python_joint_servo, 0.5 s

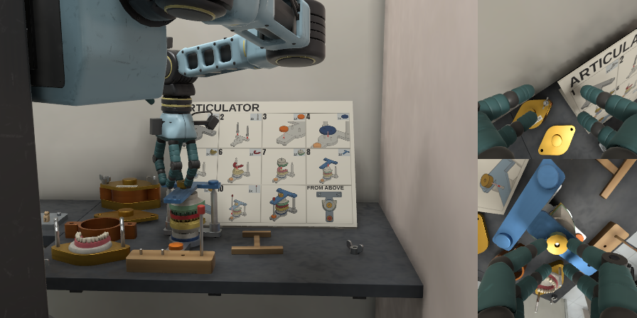R joints 76 -5 -99 84 80 -80 -163, 348 119 137, -5 2 -100, -30 -95 0, 22, tips 19 -19 131, 19 19 131, -19 15 130, -19 -16 130. L joints 81 78 -87 126 -130 68 -33, 512 320 270, 60 12 -79, 5 -99 -11, 49, tips 18 33 116, 19 -33 116, -19 -32 116, -19 32 116. Torso joints 844. Base. Camera -428 -743 398, 73 65 -19, 66 -75 -1
right.servo_j([1.333, -0.082, -1.733, 1.461, 1.400, -1.389, -2.837])
right.gripper.move(0.022)
right.move_thumb(0.019, -0.019, 0.131)
right.move_index(0.019, 0.019, 0.131)
right.move_middle(-0.019, 0.015, 0.130)
right.move_ring(-0.019, -0.016, 0.130)
left.servo_j([1.409, 1.365, -1.526, 2.203, -2.271, 1.192, -0.573])
left.gripper.move(0.049)
left.move_thumb(0.018, 0.033, 0.116)
left.move_index(0.019, -0.033, 0.116)
left.move_middle(-0.019, -0.032, 0.116)
left.move_ring(-0.019, 0.032, 0.116)
torso.move(0.844)
base.move(0.000, 0.000, 0.000)

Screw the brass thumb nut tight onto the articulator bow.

right.servo_j([1.325, -0.087, -1.738, 1.448, 1.396, -1.383, -2.833])
right.gripper.move(0.005)
right.move_thumb(0.019, -0.002, 0.124)
right.move_index(0.019, -0.007, 0.120)
right.move_middle(-0.019, -0.004, 0.121)
right.move_ring(-0.019, 0.003, 0.121)
left.servo_j([1.409, 1.365, -1.526, 2.202, -2.270, 1.191, -0.574])
left.move_thumb(0.019, 0.032, 0.116)
left.move_ring(-0.019, 0.032, 0.117)
